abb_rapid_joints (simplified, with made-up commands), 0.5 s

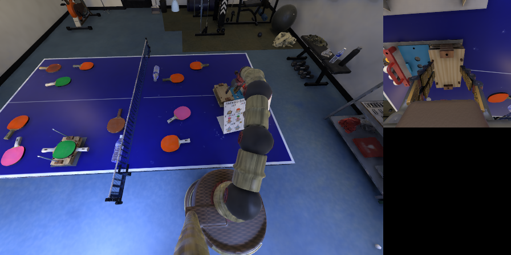R joints 17 60 15 45 12 45 146, 886 -215 184, 30 6 -95, -18 98 1, 68. Torso joints 324. Base. Head -3 60. Camera 49 185 1038, 49 -2 -87, -5 -100 0
MoveAbsJ [16.8,60.1,14.6,45.3,12.0,44.5,145.6], v10, fine, tool0;
g_MoveTo 67.8;
Set_torso [323.8];
Set_base [0.0,0.0,0.0];
Set_head [-2.8,60.3];

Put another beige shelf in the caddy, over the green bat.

MoveAbsJ [16.8,64.5,15.6,43.5,12.9,40.5,144.4], v150, fine, tool0;
